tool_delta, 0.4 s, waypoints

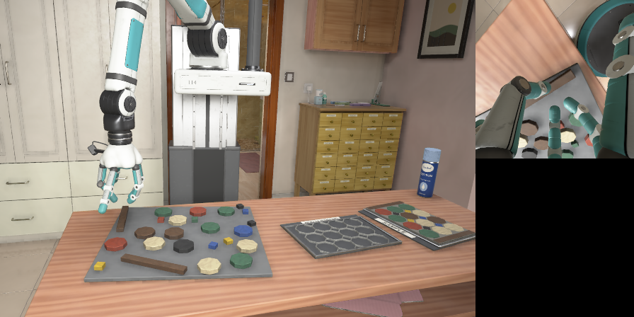R -296 350 880, 0 100 1, 98 0 21, 29, tips 0 -23 147, 111 -36 131, 13 18 146, -13 18 146, -112 -36 130. Base. Camera 412, 1 26 97, 100 -4 0

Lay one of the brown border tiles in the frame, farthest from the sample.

R489500512500500500501i503499497m500500500r500500500l498499498 B500500500
